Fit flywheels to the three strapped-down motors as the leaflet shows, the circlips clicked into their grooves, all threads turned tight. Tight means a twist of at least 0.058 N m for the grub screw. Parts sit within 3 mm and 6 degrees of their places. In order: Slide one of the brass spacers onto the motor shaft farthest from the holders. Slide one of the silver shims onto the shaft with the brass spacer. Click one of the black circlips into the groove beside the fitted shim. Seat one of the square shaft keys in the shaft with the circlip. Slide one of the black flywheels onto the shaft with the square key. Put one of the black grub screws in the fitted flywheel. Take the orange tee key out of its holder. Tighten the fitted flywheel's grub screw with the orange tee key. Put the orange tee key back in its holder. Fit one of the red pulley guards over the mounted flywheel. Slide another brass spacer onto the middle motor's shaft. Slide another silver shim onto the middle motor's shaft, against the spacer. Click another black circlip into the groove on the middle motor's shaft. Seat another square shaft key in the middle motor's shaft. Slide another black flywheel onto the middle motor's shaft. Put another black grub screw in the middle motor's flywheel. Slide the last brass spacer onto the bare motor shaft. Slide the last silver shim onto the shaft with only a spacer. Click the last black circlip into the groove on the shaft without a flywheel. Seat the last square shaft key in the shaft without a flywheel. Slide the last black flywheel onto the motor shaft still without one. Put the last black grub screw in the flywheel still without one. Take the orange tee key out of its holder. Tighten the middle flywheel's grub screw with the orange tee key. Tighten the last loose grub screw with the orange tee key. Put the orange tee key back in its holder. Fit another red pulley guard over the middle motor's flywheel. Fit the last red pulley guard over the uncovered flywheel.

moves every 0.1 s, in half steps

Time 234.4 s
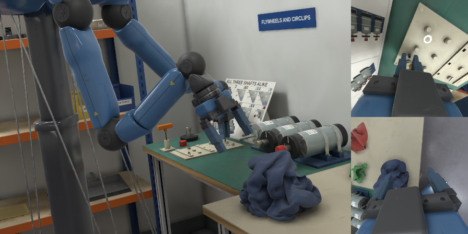C511 R532579556541590483423524440094e447571590 L546635802500600500423500436019e493547749

L500516500
L500506500
hold
L500500500500500500481
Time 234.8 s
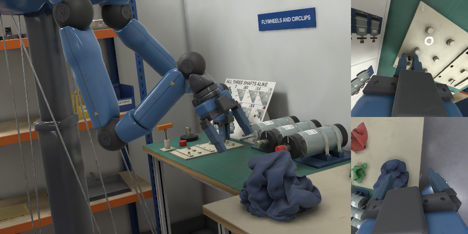C511 R532579556541590483423524440094e447571590 L546637802500600500423500436019e494546750

hold
L500498500
hold
hold
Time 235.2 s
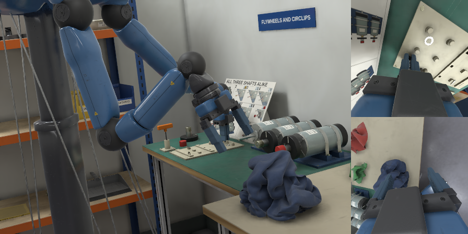C511 R532579556541590483423524440094e447571590 L546637802500600500423500436007e494546750

hold
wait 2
L500482500500498500500
L502462494500494500500
L511446468500486500500
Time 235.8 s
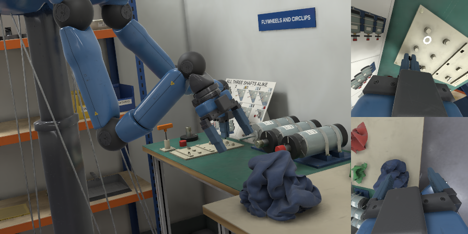C511 R532579556541590483423524440094e447571590 L546632801500600500426500433007e492549747

L520440437500478500500
L527444413500468500500
L533450397498460500500
L536456389498456500500
